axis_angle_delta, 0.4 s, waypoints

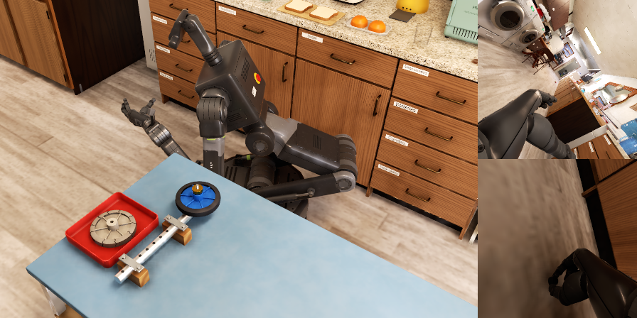R 194 -287 27, -35 17 -92, 4 -98 -19, 4, tips 15 33 124, 17 59 126, 6 44 70, -10 40 63, -21 40 56. L 482 77 755, 14 -98 11, -99 -14 5, 96, tips 15 12 123, 21 -106 124, 4 -106 125, -13 -107 122, -28 -104 102. Base. Camera -158 1683 1899, 11 -75 -66, -99 -14 0

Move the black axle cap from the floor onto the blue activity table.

right position: 0.6 -0.5 2.9; rotation: 0.46 -0.76 -0.46 5.0; gripper: 0.0; thumb: 0.2 1.5 -0.5; index: 0.2 -1.5 -0.5; middle: 0.0 0.0 -0.5; ring: 0.0 0.0 -0.5; little: 0.0 0.1 -0.3
left position: 0.0 0.0 0.0; rotation: 0.21 -0.98 0.02 0.6
base: 0.0 0.0 0.0
